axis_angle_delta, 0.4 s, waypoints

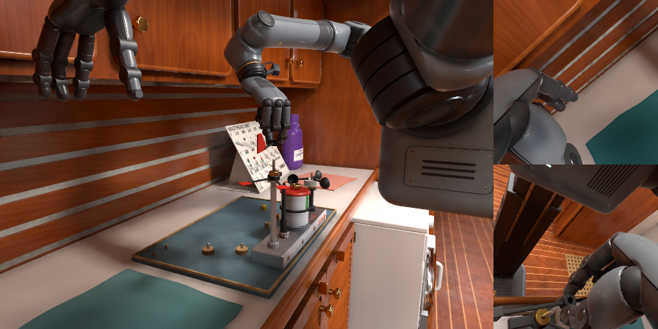R 377 -54 296, 1 -1 -100, -86 51 -1, 1, tips 17 34 124, 25 58 125, 6 45 64, -14 43 56. L 429 335 397, 0 0 -100, -100 0 0, 96, tips 17 13 122, 29 -106 123, 6 -107 125, -18 -107 121. Base. Camera 48 630 390, 49 -85 -20, -87 -50 -1

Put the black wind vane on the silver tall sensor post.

right position: 0.1 -0.1 -1.7; rotation: 0.13 0.03 -0.99 6.4; gripper: 0.1; thumb: 0.4 1.3 -0.4; index: -0.1 -1.3 -0.5; middle: 0.0 0.0 0.0; ring: 0.0 0.0 0.0
left position: 0.0 0.0 0.0
base: 0.0 0.0 0.0
